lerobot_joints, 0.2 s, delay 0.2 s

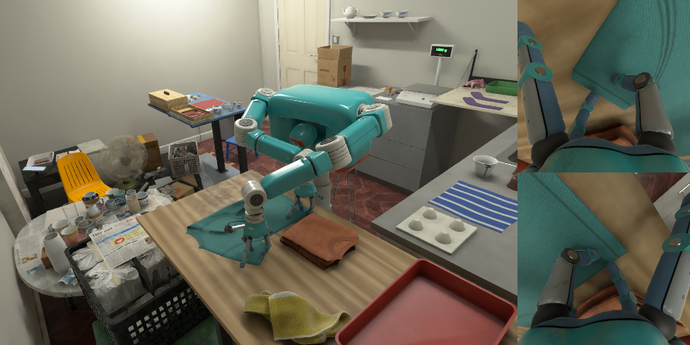R joints 90 -4 -83 75 85 -80 17, 324 140 20, 0 -1 -100, 18 98 -1, 15, tips 0 -14 123, 97 0 108, 0 14 123, -90 0 114. L joints 88 21 -96 39 -73 73 -46, 617 151 24, 3 0 -100, 21 -98 0, 26, tips 0 20 123, 93 0 111, 0 -19 123, -96 0 108. Torso joints 473. Base. Camera 1218 755 760, -64 -61 -46, -66 75 -7
{"right_j1.pos": 89.7, "right_j2.pos": -3.7, "right_j3.pos": -82.7, "right_j4.pos": 75.4, "right_j5.pos": 85.0, "right_j6.pos": -80.4, "right_j7.pos": 16.8, "right_grip.pos": 12, "right_thumb_x.pos": 0.0, "right_thumb_y.pos": -14.2, "right_thumb_z.pos": 123.2, "right_index_x.pos": 96.8, "right_index_y.pos": 0.0, "right_index_z.pos": 108.0, "right_middle_x.pos": 0.0, "right_middle_y.pos": 14.0, "right_middle_z.pos": 123.1, "right_ring_x.pos": -89.8, "right_ring_y.pos": 0.0, "right_ring_z.pos": 114.0, "left_j1.pos": 88.1, "left_j2.pos": 21.3, "left_j3.pos": -96.4, "left_j4.pos": 38.7, "left_j5.pos": -73.2, "left_j6.pos": 72.5, "left_j7.pos": -45.7, "left_grip.pos": 20, "left_thumb_x.pos": 0.0, "left_thumb_y.pos": 19.8, "left_thumb_z.pos": 123.0, "left_index_x.pos": 92.9, "left_index_y.pos": 0.0, "left_index_z.pos": 111.5, "left_middle_x.pos": 0.0, "left_middle_y.pos": -19.2, "left_middle_z.pos": 123.0, "left_ring_x.pos": -96.4, "left_ring_y.pos": 0.0, "left_ring_z.pos": 108.1, "t1.pos": 472.6, "forward.pos": 0.0, "left.pos": 0.0, "turn_left.pos": 0.0}

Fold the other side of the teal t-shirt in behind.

{"right_j1.pos": 89.5, "right_j2.pos": -3.7, "right_j3.pos": -82.6, "right_j4.pos": 75.6, "right_j5.pos": 84.6, "right_j6.pos": -80.6, "right_j7.pos": 16.9, "right_grip.pos": 12, "right_thumb_x.pos": 0.0, "right_thumb_y.pos": -13.8, "right_thumb_z.pos": 123.0, "right_index_x.pos": 97.0, "right_index_y.pos": 0.0, "right_index_z.pos": 108.4, "right_middle_x.pos": 0.0, "right_middle_y.pos": 14.4, "right_middle_z.pos": 123.2, "right_ring_x.pos": -93.4, "right_ring_y.pos": 0.0, "right_ring_z.pos": 110.8, "left_j1.pos": 87.9, "left_j2.pos": 21.3, "left_j3.pos": -96.5, "left_j4.pos": 38.8, "left_j5.pos": -73.3, "left_j6.pos": 72.2, "left_j7.pos": -45.5, "left_grip.pos": 20, "left_thumb_x.pos": 0.0, "left_thumb_y.pos": 20.1, "left_thumb_z.pos": 123.0, "left_index_x.pos": 95.6, "left_index_y.pos": 0.0, "left_index_z.pos": 108.9, "left_middle_x.pos": 0.0, "left_middle_y.pos": -19.4, "left_middle_z.pos": 122.7, "left_ring_x.pos": -97.1, "left_ring_y.pos": 0.0, "left_ring_z.pos": 108.0, "t1.pos": 471.7, "forward.pos": 0.0, "left.pos": 0.0, "turn_left.pos": 0.0}
